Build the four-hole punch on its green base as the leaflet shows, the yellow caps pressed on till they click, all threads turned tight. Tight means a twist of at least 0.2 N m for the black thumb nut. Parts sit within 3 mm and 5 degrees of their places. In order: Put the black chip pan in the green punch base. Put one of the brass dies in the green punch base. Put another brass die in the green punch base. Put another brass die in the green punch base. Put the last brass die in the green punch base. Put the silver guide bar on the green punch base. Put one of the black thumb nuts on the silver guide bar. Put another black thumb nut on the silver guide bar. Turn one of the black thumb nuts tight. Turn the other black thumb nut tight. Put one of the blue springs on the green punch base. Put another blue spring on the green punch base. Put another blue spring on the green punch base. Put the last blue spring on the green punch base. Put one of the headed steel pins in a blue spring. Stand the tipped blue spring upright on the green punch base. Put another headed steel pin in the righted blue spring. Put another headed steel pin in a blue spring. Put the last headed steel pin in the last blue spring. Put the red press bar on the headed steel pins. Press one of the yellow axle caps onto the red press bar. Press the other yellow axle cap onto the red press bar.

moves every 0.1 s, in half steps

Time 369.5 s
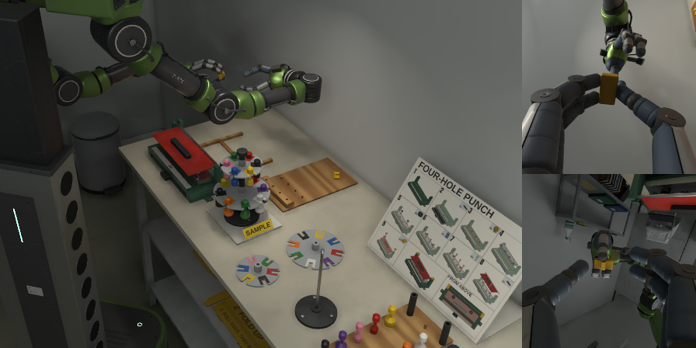C536 R499746720407531520490531405047t500467646i512532646m488532647e477723645 L475741726596482477521597512015t500515645i512484646m488483646e356728676

R625574435456534452500
R627572431455530448500
R624572429455526446500
R624570425457522443500
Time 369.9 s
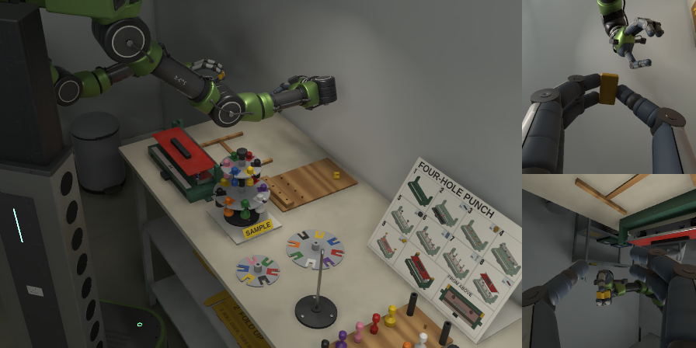C536 R520759710423558524479512403047t500467646i512532646m488532647e482721640 L475741726596482477521597512015t500515645i512484646m488483646e356728676

R624568423457518441500
R622568421459516439500
R622570421459514439500
R618574422461512439500
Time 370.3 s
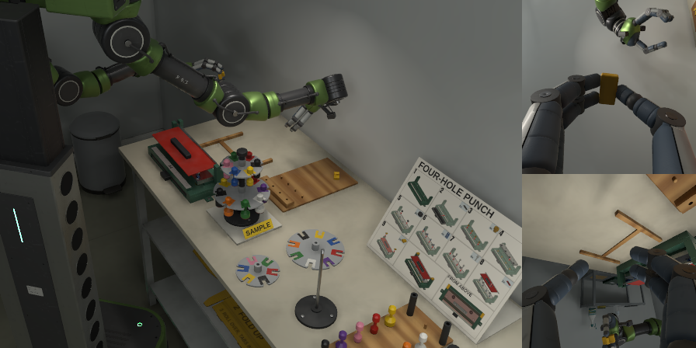C536 R540771698446583515471498404047t500467646i512532646m488532647e485719637 L475741726596482477521597512015t500515645i512484646m488483646e356728676

R616576424465512439500
R614580424469514438500
R614582422475516438500
R604578427481518443500
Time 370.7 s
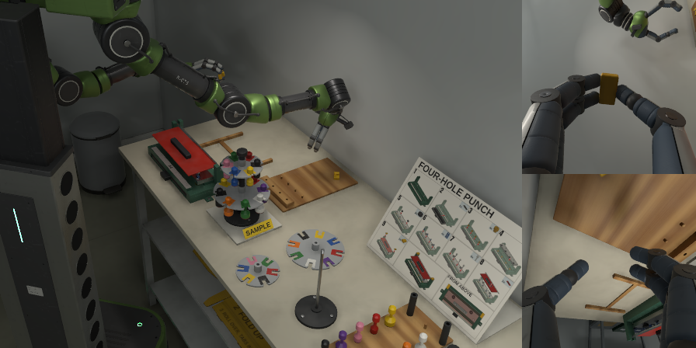C536 R559784686476597501462492408047t500467646i512532646m488532647e486719636 L475741726596482477521597512015t500515645i512484646m488483646e356728676

R587566434488518453500
R562546449495516464500
R535526469498510478500
hold
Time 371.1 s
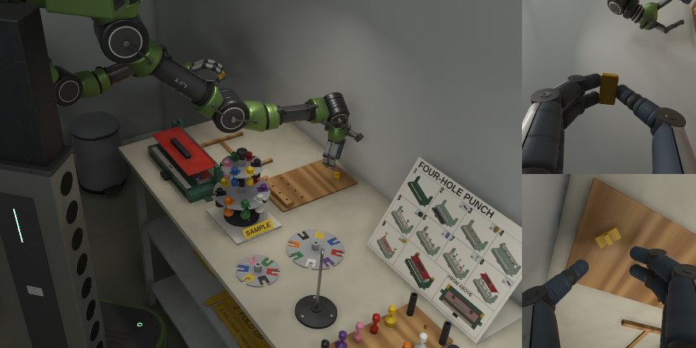C536 R572793677497600497453496412047t500467646i512532646m488532647e485722633 L475741726596482477521597512015t500515645i512484646m488483646e356728676

hold
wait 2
R496498498
hold
hold
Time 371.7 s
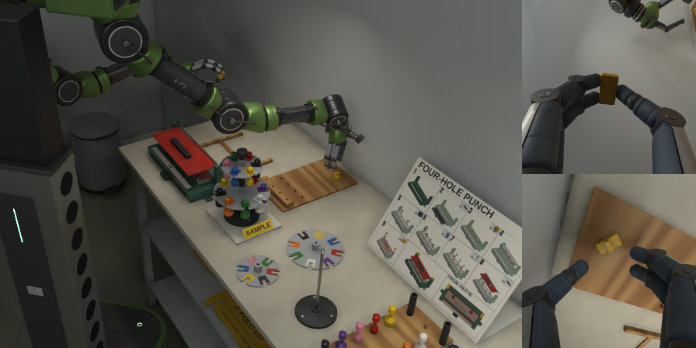C536 R572793677499600497452497412047t500467646i512532646m488532647e484722632 L475741726596482477521597512015t500515645i512484646m488483646e356728676

R494496499
hold
hold
hold
hold
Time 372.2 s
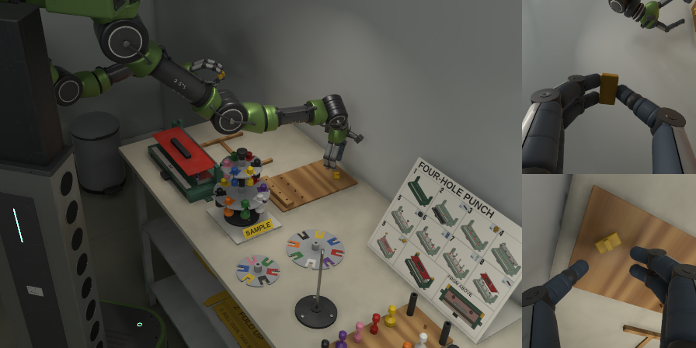C536 R572793677499600497452497412047t500467646i512532646m488532647e484722632 L475741726596482477521597512015t500515645i512484646m488483646e356728676

R498512496500490500500t500502500i500499500m500499500
R499530494500478498500t500505499i500496500m500496500
R501544494500472498500t500501500i500499500m500499500
R501550494500474498500t500504499i500496499m500496499
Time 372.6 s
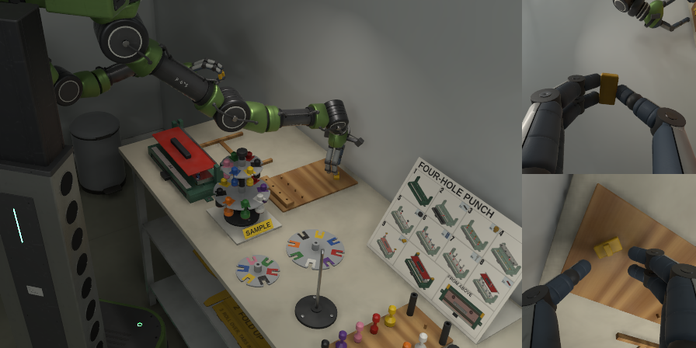C536 R572797676499600497460497408042t500470645i512530646m488529647e486720633 L475741726596482477521597512015t500515645i512484646m488483646e356728676

R502542496500482500500t500499500i500499500m500501500
R498534496m500501500
R498520496i500501501m500501501
R496510496
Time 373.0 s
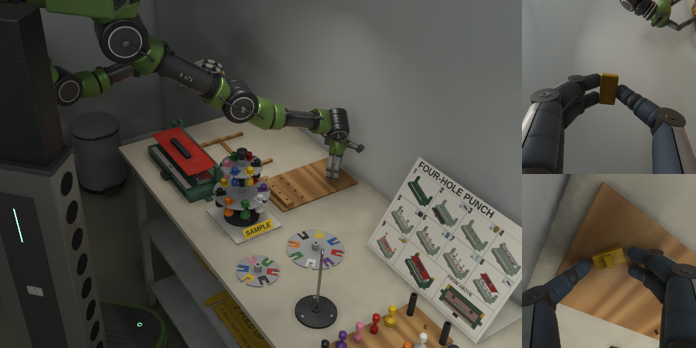C536 R573804676499600497467497406043t500470645i512529647m488530647e492714634 L475741726596482477521597512015t500515645i512484646m488483646e356728676

hold
Rt500499501
hold
hold
Rt500507501i500494500m500494500 Lt500494498i500507498m500506498
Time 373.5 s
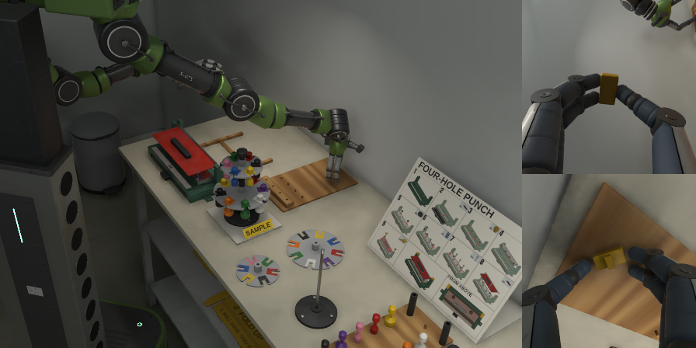C536 R573804676500600497467497405042t500470645i512530647m488530647e493713634 L475741726596482477521597512015t500515645i512484646m488483646e356728676

Rt500504501
Rt500505500i500494500m500494500 Lt500495498i500506498
R494502495498500500500t500507500i500494500m500494500 Lm500505498
Ri500495500
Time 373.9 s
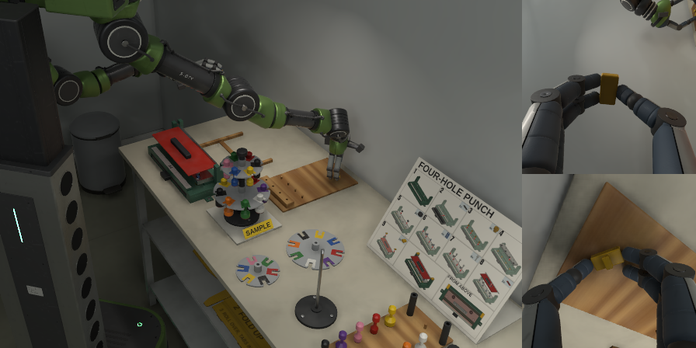C536 R573804677500600498467498405034t500473646i512523647m488523647e493713634 L475741726596482477521597512015t500516645i512484647m488483646e356728676

hold
Rt500505498i500497499m500498499 Lm500504499
Rt500508497i500495498m500496498
Rt500508497i500494498
Rt500509498i500493498m500496499
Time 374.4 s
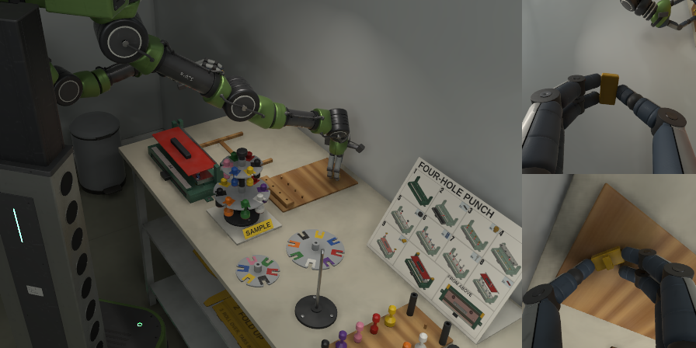C536 R573804676500600497468497405029t500475646i512523647m488518646e493713634 L475741726596482477521597512015t500516645i512484646m488483646e356728676

Rt500507498
hold
R492498497
R492492497
R492480497
